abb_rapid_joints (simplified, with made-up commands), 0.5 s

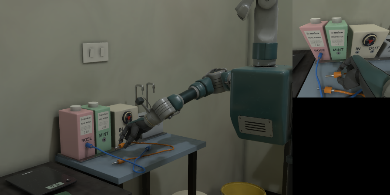R joints 85 31 -104 106 -150 60 -45, 594 51 61, 22 56 -80, 91 -41 -3, 2, tips 12 35 124, 22 60 125, 7 45 63, -10 42 56, -22 41 51. Torso joints 607. Base. Camera -348 1140 511, 59 -78 -18, -80 -60 -1
MoveAbsJ [84.9,30.5,-103.9,106.4,-150.1,59.8,-44.7], v10, fine, tool0;
g_MoveTo 2.3;
Set_thumb [12.5,35.3,123.6];
Set_index [22.5,60.4,125.4];
Set_middle [6.7,44.8,62.9];
Set_ring [-10.2,41.7,56.4];
Set_little [-21.5,40.9,51.5];
Set_torso [607.4];
Set_base [0.0,0.0,0.0];

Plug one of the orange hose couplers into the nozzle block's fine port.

MoveAbsJ [87.0,38.2,-100.0,115.5,-144.5,77.0,-33.3], v200, fine, tool0;
g_MoveTo 0.0;
Set_thumb [20.9,60.3,113.1];
Set_index [20.3,35.6,114.1];
Set_middle [6.7,44.7,63.2];
Set_ring [-10.1,42.8,55.3];
Set_little [-21.1,40.8,51.6];
Set_base [0.2,0.0,0.0];
